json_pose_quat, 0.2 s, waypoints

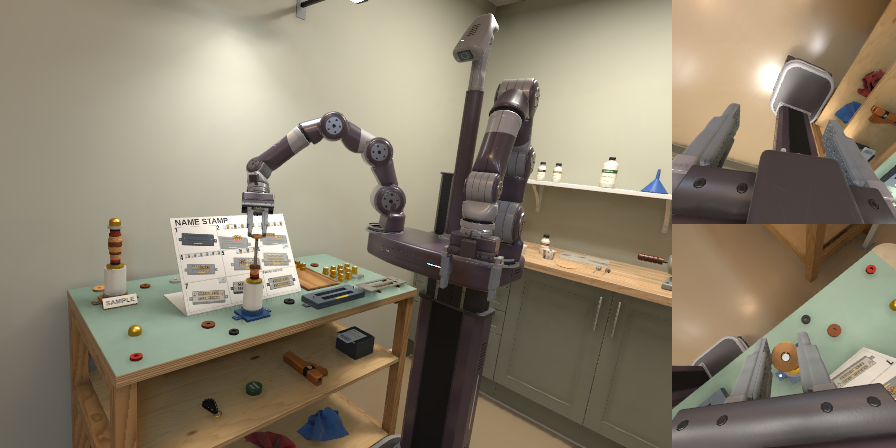R 462 -338 1122, 31 54 -78, 86 -51 -1, 30. L 275 232 1102, -1 0 -100, 20 -98 0, 94. Base. Camera 1058 599 1363, -69 -70 -18, -72 68 10
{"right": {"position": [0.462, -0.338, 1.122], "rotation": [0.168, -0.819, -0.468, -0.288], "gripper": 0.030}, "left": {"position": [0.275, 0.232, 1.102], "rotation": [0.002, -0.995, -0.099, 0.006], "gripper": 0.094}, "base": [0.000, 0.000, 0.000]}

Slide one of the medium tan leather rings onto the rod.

{"right": {"position": [0.462, -0.337, 1.118], "rotation": [0.166, -0.820, -0.466, -0.289], "gripper": 0.000}, "left": {"rotation": [0.002, -0.995, -0.096, 0.008]}, "base": [-0.001, 0.000, 0.000]}
